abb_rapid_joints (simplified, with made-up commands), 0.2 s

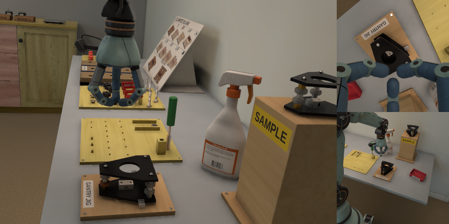R joints 22 5 103 5 62 -41, 394 -153 201, 0 0 -100, 96 29 0, 13, tips 0 -15 133, 12 7 132, -12 7 132. Torso joints 156. Base. Camera 204 -803 440, 41 84 -34, 91 -40 10
MoveAbsJ [21.9,4.9,102.8,4.7,62.1,-40.5], v10, fine, tool0;
g_MoveTo 13.2;
Set_thumb [0.0,-14.8,132.8];
Set_index [12.4,7.5,132.3];
Set_middle [-12.4,7.5,132.3];
Set_torso [156.3];
Set_base [0.0,0.0,0.0];

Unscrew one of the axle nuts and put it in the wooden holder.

MoveAbsJ [23.0,7.5,101.7,5.1,60.6,-17.3], v150, fine, tool0;
g_MoveTo 13.5;
Set_thumb [0.0,-14.8,132.9];
Set_index [12.6,7.7,132.4];
Set_middle [-12.6,7.7,132.4];
Set_base [0.0,0.2,0.0];
